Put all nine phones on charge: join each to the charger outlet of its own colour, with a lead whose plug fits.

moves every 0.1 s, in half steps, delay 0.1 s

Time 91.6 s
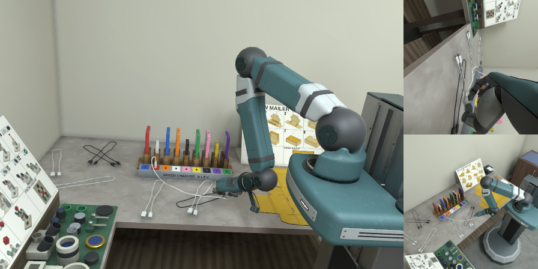C521 R540661525511575565403493525002t517533608i521555607m507545562e545537510

R440456572477520515500
R427464571478518517500t503517489
R420466567478518517500t503520486i501492498
R417466564477516515500t503520485i501494500
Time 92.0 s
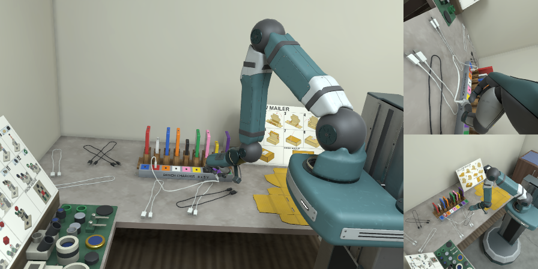C521 R528650540510586550410487541000t517533609i521547600m507545562e551519503

R416468562477516515500t503522482i501494500
R416468560477518515500t504523480i501494500
R414468556477518515500i500497502
R411468553477518513500t504528478i501490499m500500501
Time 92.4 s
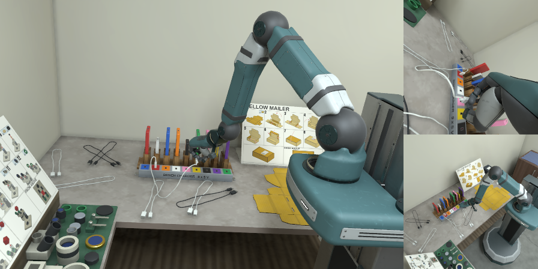C521 R510644554505594533418485555000t518539608i522540595m507545562e551514500

R411470553479518513500t500502500i497511513m500499504
R411470551479518513500t500501500m500499507
R428476538484514509500t501502499m500499508
R463488517493506506500m500499507
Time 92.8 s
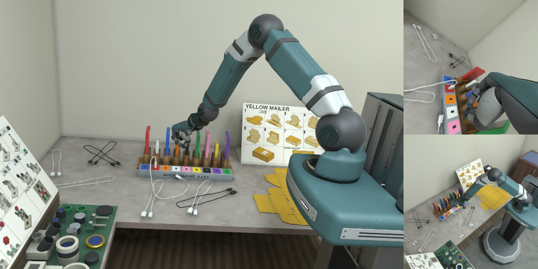C521 R490637566499599516428488568000t517539609i522541598m507544566e548517500

hold
Rm500500503
R502500499500500500500t501504496
R500500500
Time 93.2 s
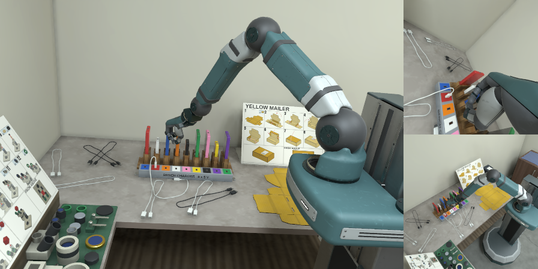C521 R486635568497599513430489571000t516539610i521543599m507543573e547519500

hold
hold
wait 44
R506526465495498497500i498508507
R512552428488496493500t501496503i497513512
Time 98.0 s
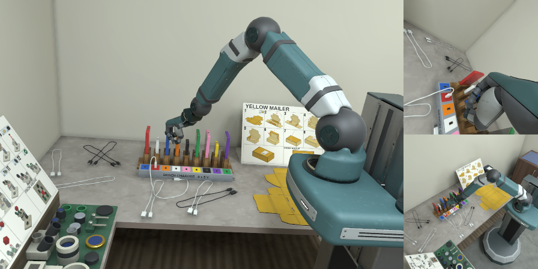C521 R486636567497599512430489571000t516539610i521543599m507544574e547519500

R516562414485496492500t500481510i494531522
R519562415486498494500t499469512i493544524
R521562417488496493500t499471509i496536514
R522562418487496491500t499480504i499520504
